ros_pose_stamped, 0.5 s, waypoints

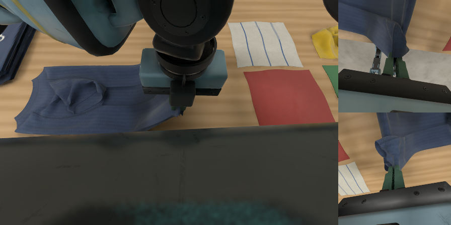R 548 -40 1053, 0 -1 -100, 1 100 -1, 2. L 309 -29 1027, 1 0 -100, -8 -100 0, 7. Base. Head -3 66. Camera 168 -3 1301, 41 -2 -91, -5 -100 0
right_pose: {position: {x: 0.5481, y: -0.0400, z: 1.0528}, orientation: {x: -0.003, y: -1.000, z: 0.006, w: 0.002}}
right_gripper: {position: 0.0023}
left_pose: {position: {x: 0.3086, y: -0.0288, z: 1.0268}, orientation: {x: 0.999, y: -0.041, z: 0.003, w: 0.002}}
left_gripper: {position: 0.0075}
base: {forward: 0.0000, left: 0.0000, turn_left: 0.000}
head: {pan: -0.050, tilt: 1.149}

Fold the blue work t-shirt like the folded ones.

right_pose: {position: {x: 0.5481, y: -0.0306, z: 1.0636}, orientation: {x: -0.003, y: -1.000, z: 0.006, w: 0.002}}
right_gripper: {position: 0.0000}
left_pose: {position: {x: 0.3087, y: -0.0212, z: 1.0358}, orientation: {x: 0.999, y: -0.042, z: 0.002, w: 0.001}}
left_gripper: {position: 0.0066}
base: {forward: 0.0001, left: 0.0002, turn_left: 0.000}
